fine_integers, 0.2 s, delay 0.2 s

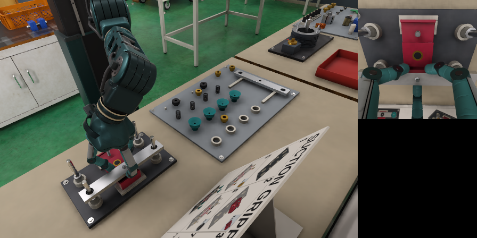R 456 -228 914, 1 -1 -100, 48 88 -1, 36, tips 0 -25 150, 21 12 150, -25 15 152. Base. Camera 818 -337 1350, -59 48 -66, 67 74 -6
45567,-22799,91418,7657,30288,-163,3622,0,-2549,15041,2110,1218,14996,-2545,1469,15197,0,0,0

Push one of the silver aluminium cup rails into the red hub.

45581,-22824,90744,7657,30271,-171,2160,0,-2449,14991,1762,1019,14897,-1693,968,14896,1,0,1
